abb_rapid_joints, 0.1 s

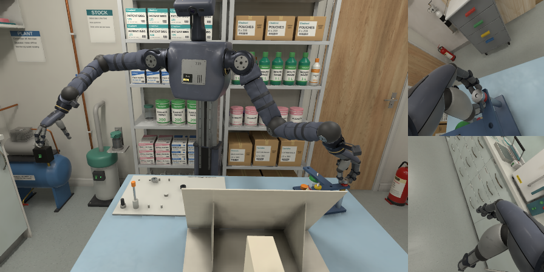R joints -4 86 -18 101 -131 43 -123, 475 -541 185, 0 0 -100, 91 -42 0, 96, tips 15 -12 123, 21 106 124, 4 106 125, -13 107 122, -28 104 102. L joints 5 32 36 86 -16 -106 79, 306 676 139, 0 0 -100, 58 -81 0, 20, tips 16 -30 124, 23 -65 124, 6 -65 124, -10 -40 63, -21 -39 57. Torso joints 921. Base. Camera 1217 436 615, -88 -31 -37, -33 94 1
T_ROB_R: MoveAbsJ [-4.1,86.2,-17.7,100.7,-130.9,43.3,-123.4], vmax, fine, tool0;
T_ROB_R: g_MoveTo 96.0;
T_ROB_R: Set_thumb [15.0,-12.0,123.1];
T_ROB_R: Set_index [21.1,105.7,124.2];
T_ROB_R: Set_middle [4.0,106.2,125.3];
T_ROB_R: Set_ring [-12.5,106.7,121.6];
T_ROB_R: Set_little [-28.2,104.4,102.2];
T_ROB_L: MoveAbsJ [5.4,31.6,35.9,86.3,-16.0,-106.0,79.2], vmax, fine, tool0;
T_ROB_L: g_MoveTo 20.0;
T_ROB_L: Set_thumb [15.7,-29.8,123.6];
T_ROB_L: Set_index [23.3,-64.9,124.4];
T_ROB_L: Set_middle [6.0,-64.8,124.4];
T_ROB_L: Set_ring [-10.1,-39.9,63.2];
T_ROB_L: Set_little [-21.2,-39.3,57.3];
Set_torso [921.0];
Set_base [0.0,0.0,0.0];

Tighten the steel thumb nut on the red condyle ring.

T_ROB_R: MoveAbsJ [-4.4,86.4,-17.7,100.8,-130.9,43.1,-123.1], vmax, fine, tool0;
T_ROB_R: Set_thumb [14.9,-11.9,123.1];
T_ROB_L: MoveAbsJ [3.5,31.6,36.7,88.2,-14.2,-104.1,76.5], vmax, fine, tool0;
T_ROB_L: g_MoveTo 5.0;
T_ROB_L: Set_thumb [16.4,-46.4,119.0];
T_ROB_L: Set_index [22.4,-57.3,123.6];
T_ROB_L: Set_middle [6.0,-56.0,121.9];
T_ROB_L: Set_ring [-10.2,-40.3,61.0];
T_ROB_L: Set_little [-20.2,-40.3,55.3];
